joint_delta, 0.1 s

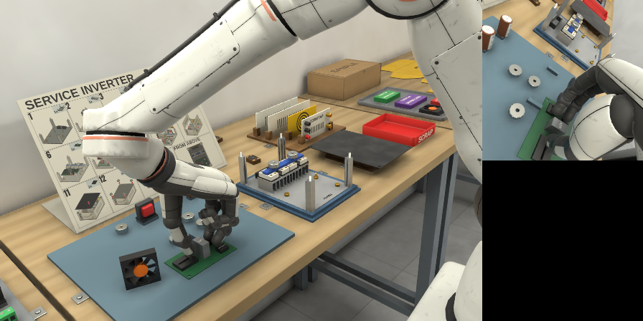R joints -30 24 100 -60 98 107, 540 133 33, 0 0 -100, -11 -99 0, 33, tips 22 40 177, 33 94 178, 9 94 178, -14 57 94, -30 55 85. Torso joints 445. Base. Camera 9 607 512, 60 -68 -42, -77 -63 -7

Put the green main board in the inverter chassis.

R500500500500500500492t500505500i500494500m500496500r500499499l500500499 B500500500
